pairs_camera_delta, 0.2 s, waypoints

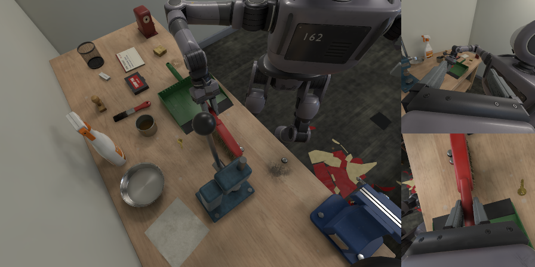R 41 -75 756, 28 77 57, -87 45 -18, 26. L 452 -178 443, -88 -35 33, 46 -80 37, 94. Camera 692, -6 -47 -88

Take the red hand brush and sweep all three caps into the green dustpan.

R: position x=+0 y=+1 z=+3 rotation rx=+0.2 ry=-0.4 rz=+0.2 grip=+38
